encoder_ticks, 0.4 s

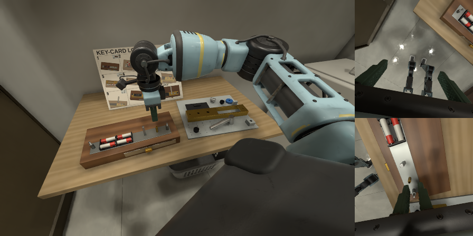R joints 134 44 -96 101 -81 90 -8, 525 -218 125, 1 0 -100, 90 -43 1, 18. L joints 153 39 -88 113 -58 100 -103, 404 155 283, 0 0 -100, 0 -100 0, 110. Torso joints 343. Base. Head -40 43. Camera 198 -53 449, 55 -47 -68, -65 -76 0
3568,2547,952,3199,1123,3071,1960,18,3790,2496,1048,3329,1383,3189,872,110,343,0,0,2048,1587,2540

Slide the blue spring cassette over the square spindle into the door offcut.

3578,2705,943,3224,1108,3093,1914,58,3789,2495,1047,3330,1382,3188,873,110,344,0,0,2048,1588,2540
